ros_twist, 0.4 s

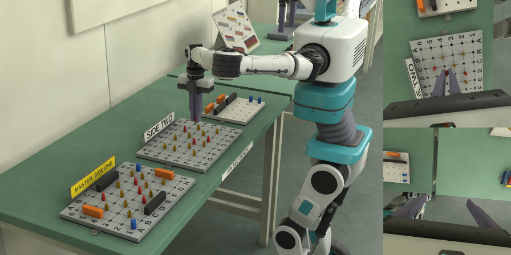R 360 -423 279, 0 0 -100, 0 -100 0, 128. L 444 293 71, 0 -1 -100, -100 -5 0, 10. Base. Camera -422 1834 856, 45 -79 -42, -87 -50 -1

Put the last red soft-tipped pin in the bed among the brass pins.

right_twist: {linear: {x: 0.000, y: 0.000, z: 0.000}, angular: {x: 0.00, y: 0.00, z: 0.00}}
right_gripper: {position: 0.128}
left_twist: {linear: {x: 0.006, y: 0.210, z: -0.005}, angular: {x: 0.00, y: 0.00, z: 0.00}}
left_gripper: {position: 0.000}
cmd_vel: {linear: {x: 0.000, y: 0.000}, angular: {z: 0.000}}
